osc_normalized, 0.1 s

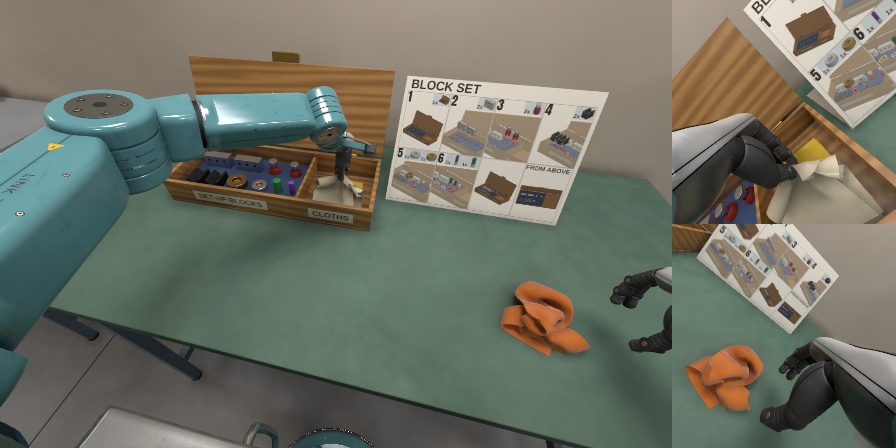R 388 -372 114, 0 0 -100, 98 -17 0, 56, tips 15 11 124, 21 82 126, 4 82 125. L 670 111 94, 2 0 -100, -100 1 -2, 0, tips 12 -38 124, 21 -49 125, 2 -49 125. Base. Head 12 48. Camera 149 17 492, 66 14 -74, 21 -98 0

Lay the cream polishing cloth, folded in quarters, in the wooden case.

[0.000, 0.000, 0.000, 0.000, 0.000, 0.000, -0.17, 0.000, 0.000, 0.000, 0.000, 0.000, 0.000, 0.000, 0.000, 0.000, 0.010, 0.000, -0.011, 0.000, 0.000, 0.000, 1.00, 0.000, 0.000, 0.000, 0.000, 0.000, 0.000, 0.000, 0.000, 0.000, 0.000, 0.000, 0.000, 0.000, 0.000]
